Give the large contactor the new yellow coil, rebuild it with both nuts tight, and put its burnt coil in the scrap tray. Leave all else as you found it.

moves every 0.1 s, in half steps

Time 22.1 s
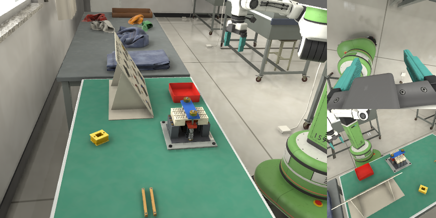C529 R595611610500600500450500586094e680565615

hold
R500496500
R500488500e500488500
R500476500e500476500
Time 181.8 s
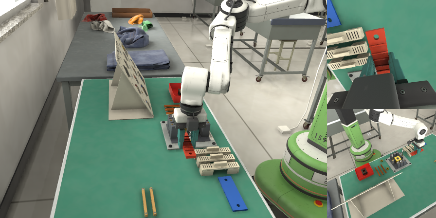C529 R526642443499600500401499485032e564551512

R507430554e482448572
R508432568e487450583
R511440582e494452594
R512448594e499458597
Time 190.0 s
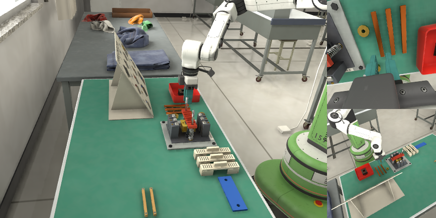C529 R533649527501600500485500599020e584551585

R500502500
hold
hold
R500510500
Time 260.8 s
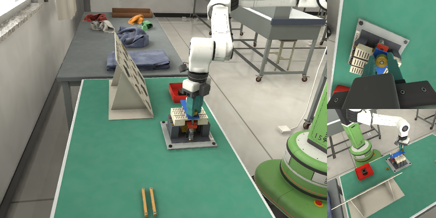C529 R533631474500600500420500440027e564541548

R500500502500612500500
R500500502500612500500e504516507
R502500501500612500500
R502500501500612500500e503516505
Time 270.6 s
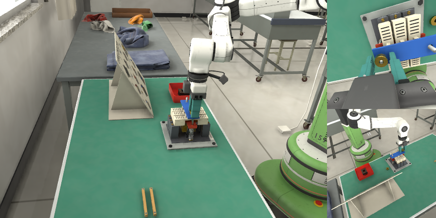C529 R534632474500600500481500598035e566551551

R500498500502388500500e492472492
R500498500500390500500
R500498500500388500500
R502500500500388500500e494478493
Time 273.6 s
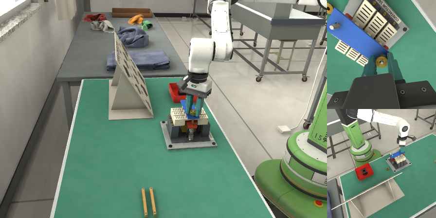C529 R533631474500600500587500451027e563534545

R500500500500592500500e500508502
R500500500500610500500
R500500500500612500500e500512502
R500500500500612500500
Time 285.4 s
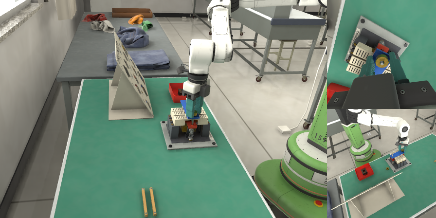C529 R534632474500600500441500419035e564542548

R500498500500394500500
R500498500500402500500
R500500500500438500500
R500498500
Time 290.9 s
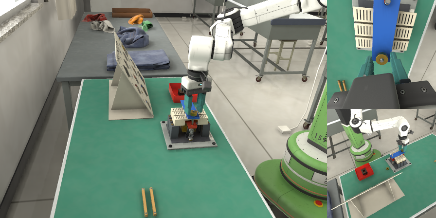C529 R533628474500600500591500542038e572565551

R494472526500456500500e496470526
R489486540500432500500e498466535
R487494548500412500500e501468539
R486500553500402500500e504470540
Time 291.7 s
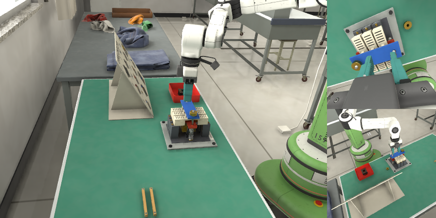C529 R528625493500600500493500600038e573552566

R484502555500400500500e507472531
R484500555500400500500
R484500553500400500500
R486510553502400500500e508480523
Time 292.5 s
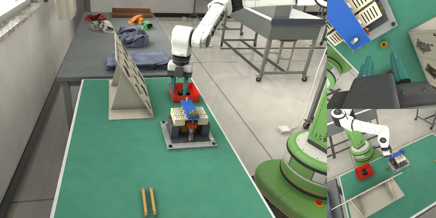C529 R521634515500600500401500512038e576547575

R495580515500468500500e503542487
R498566507500486502500e503536485
R500548502
R500524502
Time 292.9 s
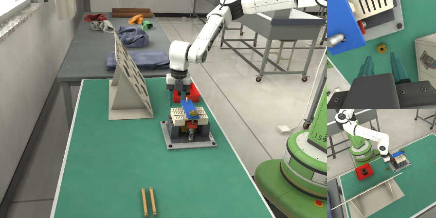C529 R521648517500600500400500497038e577554572

R500510500500500500500
hold
hold
hold
hold
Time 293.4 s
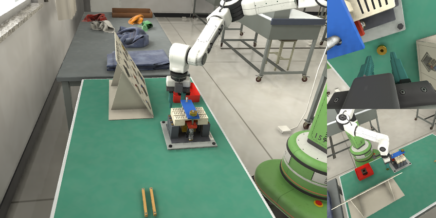C529 R521649517500600500400500497038e577555572

R500516500
R500534500
R500544500
R500544500
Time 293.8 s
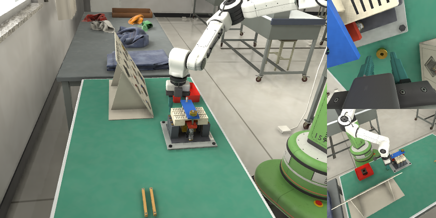C529 R521655517500600500400500497038e577559570

R500540500
R500530498
R500514500
hold
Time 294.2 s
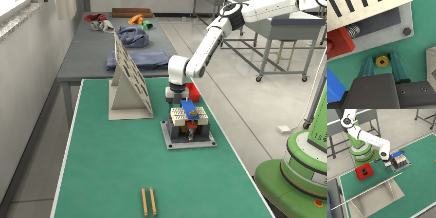C529 R521662517500600500400500497038e578563568

hold
R500500500500500500462
hold
hold
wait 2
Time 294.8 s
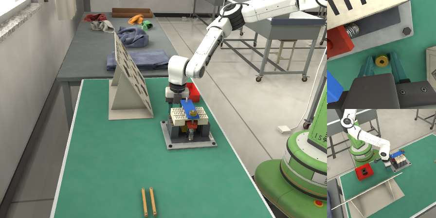C529 R521662517500600500400500497033e578563568

hold
hold
hold
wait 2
R500476500e496480509
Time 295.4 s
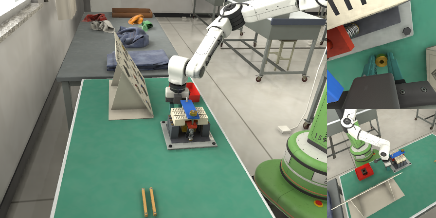C529 R521662517500600500400500497026e578563568

R500450500e494466518
R500436500e495460522
R502434500e496462519
R500432500e498460519
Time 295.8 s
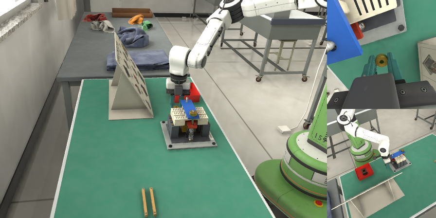C529 R521650517500600500400500497026e577555572

R500430500500496500500e498458517
R501426496500488500500e497454515
R505424495500478500500e495452514
R508428490500458498500e494450510
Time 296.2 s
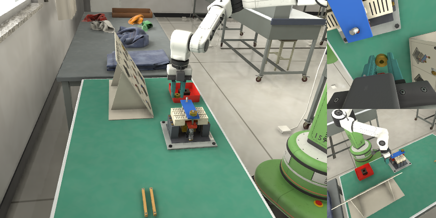C529 R521634516499600500401499488026e576546575

R508436484500436498500e493452504
R509454477500418500500e491462496
R513476476502406500500e491476490
R514490474502400500500e491482488
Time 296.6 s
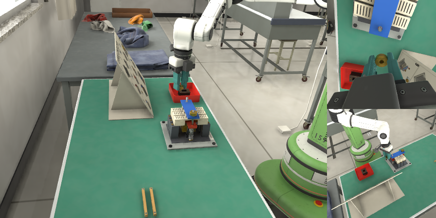C529 R523625512500600500423500437026e575538575

R514498474500398500500e490486486
R514502472500396500500e490490486
R514500472500396500500e489490482
R516504473500396500500e490492484
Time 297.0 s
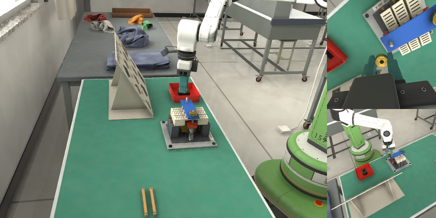C529 R526625506500600500488500401026e573535572

R512500474500398500500e489488482
R513502476500404498500e492492485
R511498477500412500500e492490485
R510504483500432500500e493496489
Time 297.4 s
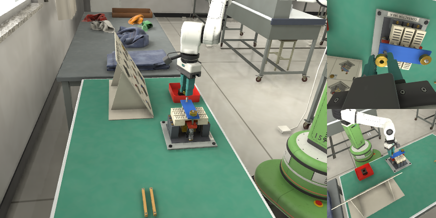C529 R529625501500600500555500417026e571533568

R505500488500456500500e496498493
R503498495500478498500e500498498
hold
hold
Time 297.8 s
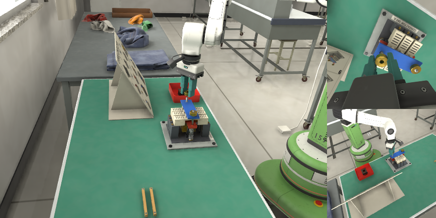C529 R529625500501600500572500430026e570533567

hold
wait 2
R500502500
R500506498
R500510498
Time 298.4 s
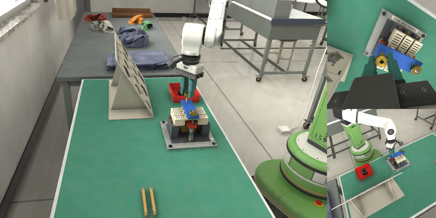C529 R529626500501600500571500430026e570533567

R500510500500498502500
R500510500
R502510500
R502510500
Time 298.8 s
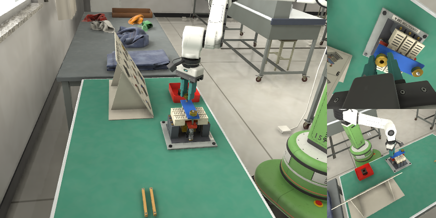C529 R529628499500600500572500431026e570535567

R500510500
R500512500
R500512500
R500508502
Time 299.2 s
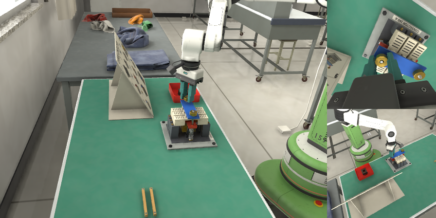C529 R529631499500600500572500431026e570536566

R500498500
hold
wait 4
R502498500500546500500
R500498502500590500500
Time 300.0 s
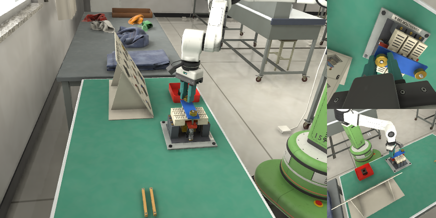C529 R529631499500600500563500422026e570537567

R500498502500608500500e506518507
R500500502500610500500
R500500502500610500500e506518507
R502500501500610500500
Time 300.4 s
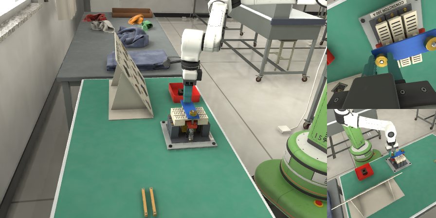C529 R529631500500600500488500401026e571541568

R502500501500612500500
R502500501500612500500e508520506
R502500501500610502500
R502500501500608502500
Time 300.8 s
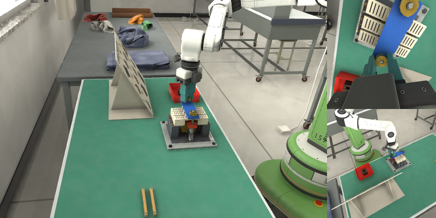C529 R529631500500600500420500441026e573546569

R502500501498610500500e510526506
R502500501498610500500
R502500501500610500500
R502500501500610500500e509528504
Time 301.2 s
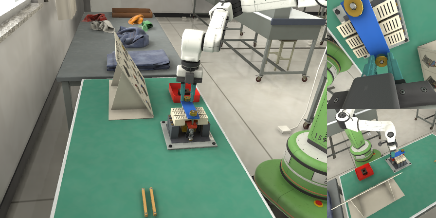C529 R529631500500600500401500517026e575552570

R502500501500610500500
R502500501500610500500
R502500501500610500500e512532499
R502500501500610500500
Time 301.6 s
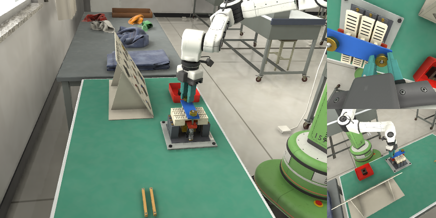C529 R529631500500600500444500583026e577559570

R502500501500610500500e514534497
R502500500500610500500
R502500500500610500500e513536495
R502500500500610500500
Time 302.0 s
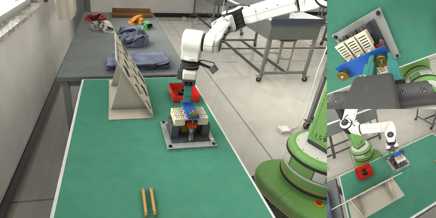C529 R529631499500600500522500598026e580567569

R502500500500610500500e516538490
R502500500500610500500
R502500500500610500500e518538488
R502500500498604500514
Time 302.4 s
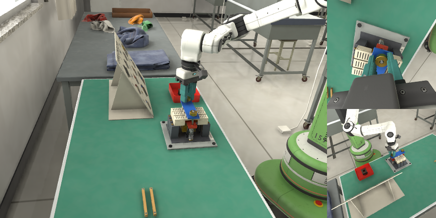C529 R529631499500600500586500551026e583575566

R502500500500566500509
R502500500500524500500
hold
hold
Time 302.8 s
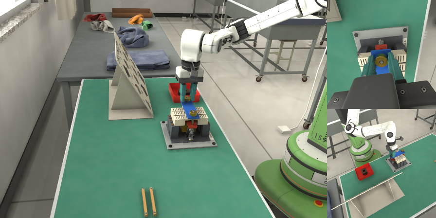C529 R530631499500600500597500524034e585578565

hold
R500500500500492500500
R500500500500454500500e490478511
R500498500500412500500
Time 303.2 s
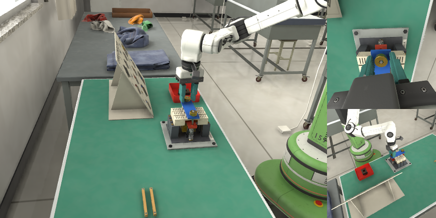C529 R530631499500600500593500537035e584577565

R500498502500392500500e481458517
R500498500500390500500
R500498500500388500500e484458512
R500498500500388500500
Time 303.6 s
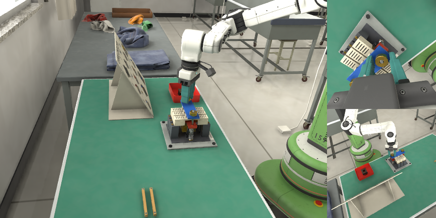C529 R530631499500600500537500593035e581568568

R500500500500388500500e485460508
R502500500500388500500
R500498500500388500500e485462506
R500498502500388500500
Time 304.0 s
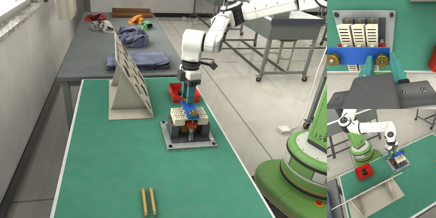C529 R530631499500600500457500590035e578560570

R500498502502388500500
R500498500502388500500e487464499
R500500500500390498500
R500500502500390500500e489466498
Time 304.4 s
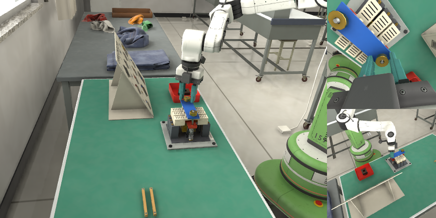C529 R530631500500600500405500530035e575553570

R500500500500388500500
R500498498500388500500
R500498500500388500500e491472496
R500500502500388500500
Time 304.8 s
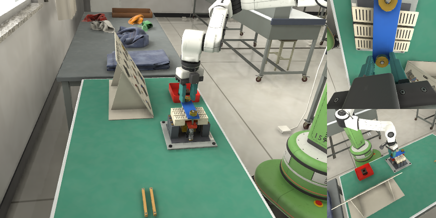C529 R530631500500600500413500450035e573547569

R500498500500388500500
R500500500500388500500e492474494
R500498500500388500500
R500500500500388500500
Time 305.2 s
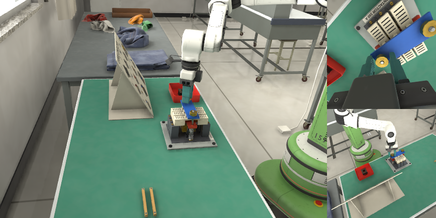C529 R529631500500600500478500403035e572542568

R500498500500388500500e494478493
R500498500500388500500
R500498500500388500500
R502500500500396500465e495482495
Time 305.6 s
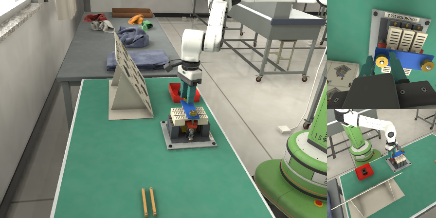C529 R529631500500600500556500417035e571538567

R502500500500434500500
R500498500500476500500
R500498500
R500500500500500500500
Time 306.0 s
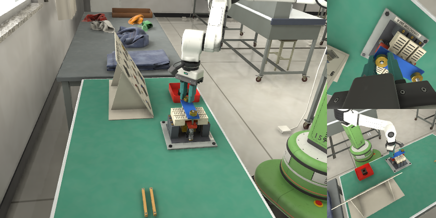C529 R529631500500600500578500437027e570536566

hold
hold
hold
R502500500500546500500
R502500500500592500500
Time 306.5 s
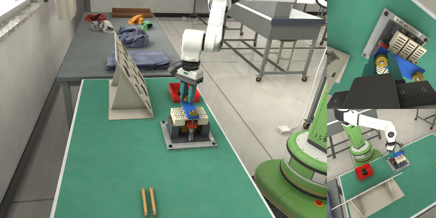C529 R529631500500600500570500428026e570537567

R502500500500610500500e506518507
R500500500500612500500
R500500500500612500500e505518505
R500500500500612500500
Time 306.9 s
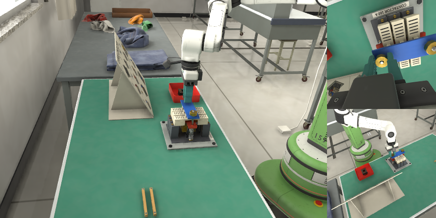C529 R529631499500600500496500400027e571541568

R500500500500612500500
R500500502500612500500e508522506
R500500502500612500500
R500500502500612500500e508522506
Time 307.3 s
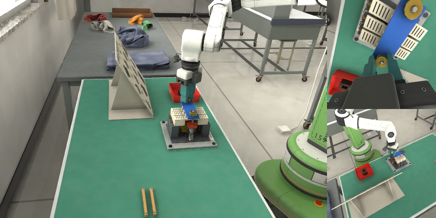C529 R529631499500600500424500435027e573546569

R502500501500612500500
R502500501500612500500
R502500501500612500500e509526504
R502500501500612500500
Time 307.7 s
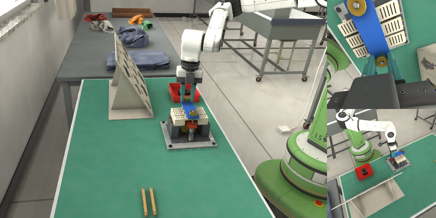C529 R529631499500600500401500512027e575552570

R502500501500612500500
R502500501500612500500e511530502
R502500501500612500500
R502500501500612500500
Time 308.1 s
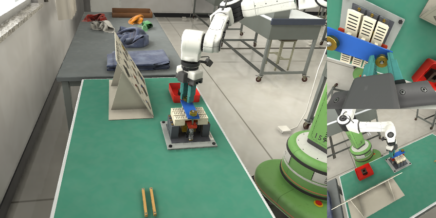C529 R529631499500600500442500581026e577558570

R502500501500612500500e512534497
R502500501500612500500
R502500501500612500500
R502500501500612500500e515536492
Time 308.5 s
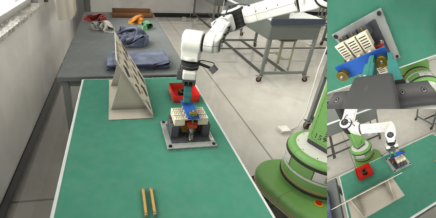C529 R529631500500600500520500598026e580566569

R502500501500612500500
R502500501500612500500e516538488
R502500500500612500500
R502500500500604500515e515536486
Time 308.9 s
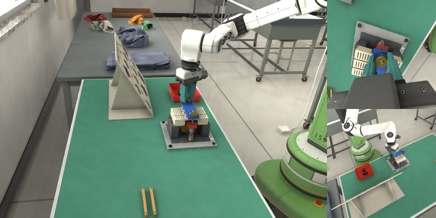C529 R529631500500600500586500552026e583574566

R502500500500566500509
R502500500500526500500
hold
hold
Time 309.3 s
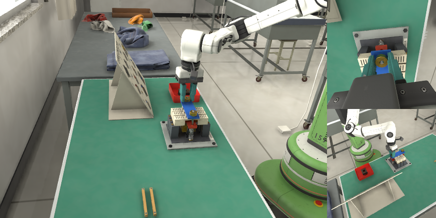C529 R529632500500600500597500524033e584577565

hold
R500498500500492500500
R500498500500454500500
R500500500500412500500e487466515
